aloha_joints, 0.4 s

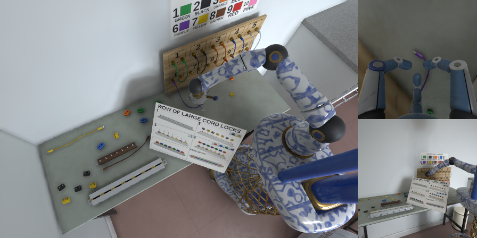R joints -18 68 50 85 -71 72 -29, 451 332 65, 16 -28 -95, -46 83 -32, 26, tips 0 -21 133, 18 10 133, -18 10 132. Torso joints 587. Base. Camera -20 644 1016, 38 -15 -91, -29 -96 4
[-0.314, 1.195, 0.875, 1.480, -1.233, 1.251, -0.504, 0.18, 0.000, -0.021, 0.133, 0.018, 0.010, 0.133, -0.018, 0.010, 0.132, 0.587, 0.000, 0.000, 0.000]

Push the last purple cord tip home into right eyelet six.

[-0.387, 1.245, 0.830, 1.423, -1.280, 1.325, -0.465, 0.18, 0.000, -0.021, 0.133, 0.019, 0.010, 0.133, -0.019, 0.010, 0.132, 0.587, 0.000, 0.000, 0.000]
